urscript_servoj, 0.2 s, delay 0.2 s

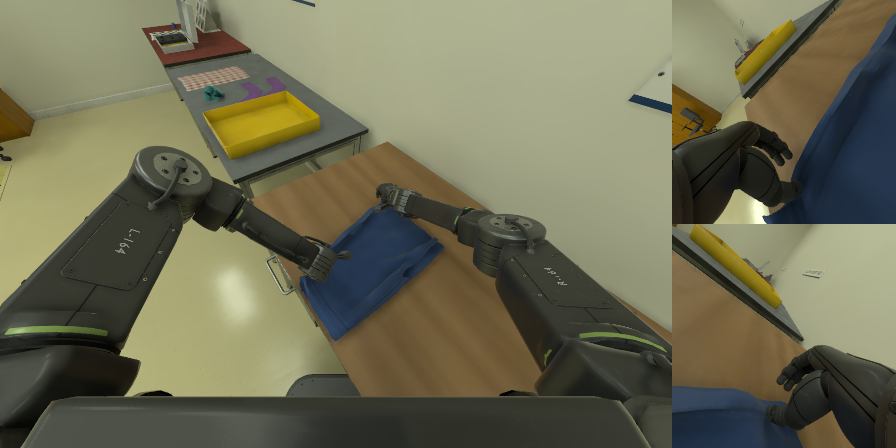R joints 66 22 -99 45 -154 15 -112, 724 -169 834, 30 6 -95, 94 17 30, 27, tips 13 20 105, 17 59 106, 4 59 105, -10 59 102, -23 61 92. L joints 89 11 -135 106 46 -76 145, 456 76 835, 0 0 -100, -87 -49 0, 27, tips 13 -20 104, 20 -59 105, 5 -59 105, -8 -34 55, -18 -32 50. Torso joints 780. Base. Head 0 52. Camera 131 0 1443, 62 0 -79, 0 -100 0
servoj([1.1495, 0.3757, -1.7258, 0.7908, -2.6864, 0.2682, -1.9539]) # right
rq_move(171) # right
set_thumb([0.013, 0.020, 0.105]) # right
set_index([0.017, 0.059, 0.106]) # right
set_middle([0.004, 0.059, 0.105]) # right
set_ring([-0.010, 0.059, 0.102]) # right
set_little([-0.023, 0.061, 0.092]) # right
servoj([1.5585, 0.1966, -2.3510, 1.8455, 0.7981, -1.3211, 2.5261]) # left
rq_move(171) # left
set_thumb([0.013, -0.020, 0.104]) # left
set_index([0.020, -0.059, 0.105]) # left
set_middle([0.005, -0.059, 0.105]) # left
set_ring([-0.008, -0.034, 0.055]) # left
set_little([-0.018, -0.032, 0.050]) # left
set_torso([0.780])
set_base([0.000, 0.000, 0.0000])
set_head([-0.0003, 0.9003])

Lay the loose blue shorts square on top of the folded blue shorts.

servoj([1.2306, 0.4493, -1.7457, 0.9527, -2.6350, 0.3580, -1.9681]) # right
rq_move(172) # right
set_index([0.018, 0.058, 0.106]) # right
set_ring([-0.010, 0.059, 0.103]) # right
servoj([1.6619, 0.2302, -2.3271, 1.9203, 0.8664, -1.3291, 2.4916]) # left
set_middle([0.005, -0.060, 0.106]) # left
set_ring([-0.008, -0.034, 0.054]) # left
set_torso([0.778])
set_base([0.000, 0.000, 0.0003])
set_head([-0.0015, 0.9002])
